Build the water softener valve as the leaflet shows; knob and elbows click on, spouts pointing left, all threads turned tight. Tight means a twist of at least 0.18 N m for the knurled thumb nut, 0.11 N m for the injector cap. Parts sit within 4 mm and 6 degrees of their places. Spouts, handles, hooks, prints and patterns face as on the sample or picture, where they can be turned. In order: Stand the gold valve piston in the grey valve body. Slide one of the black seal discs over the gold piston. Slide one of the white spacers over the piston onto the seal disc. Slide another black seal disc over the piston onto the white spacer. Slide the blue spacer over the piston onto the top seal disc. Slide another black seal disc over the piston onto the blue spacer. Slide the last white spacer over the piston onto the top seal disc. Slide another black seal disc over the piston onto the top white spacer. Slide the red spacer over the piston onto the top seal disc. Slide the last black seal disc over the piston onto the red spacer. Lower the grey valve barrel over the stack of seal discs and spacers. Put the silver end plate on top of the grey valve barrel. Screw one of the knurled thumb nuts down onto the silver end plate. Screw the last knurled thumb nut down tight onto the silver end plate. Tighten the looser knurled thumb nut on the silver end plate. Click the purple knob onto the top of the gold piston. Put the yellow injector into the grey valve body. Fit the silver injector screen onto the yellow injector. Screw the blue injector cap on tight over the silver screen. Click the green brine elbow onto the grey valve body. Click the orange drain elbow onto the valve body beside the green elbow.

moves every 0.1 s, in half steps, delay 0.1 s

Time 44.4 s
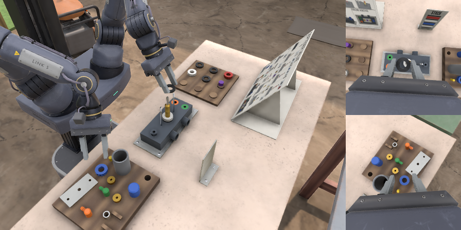C547 R444669364504587450400500491048e372580401 L500652423542587473446500416039e461577513

L497518488
L501516502
hold
hold
hold
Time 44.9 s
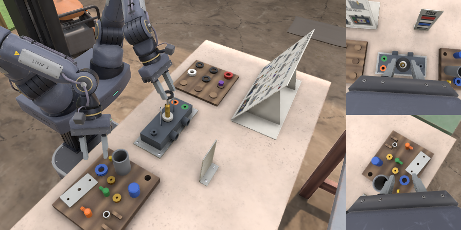C547 R443669364504587450400500491048e372580401 L499654419542587473446500416039e461578508

L497510502
L497524502
L497538502
L498542504
L499534503
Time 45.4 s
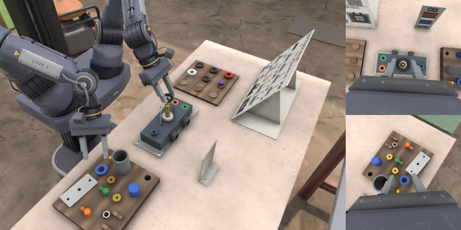C547 R443669364504587450400500491048e372580401 L499659419542587473446500416039e462579507

L499522503
L499518503
L498518501
L498530501
L499544503
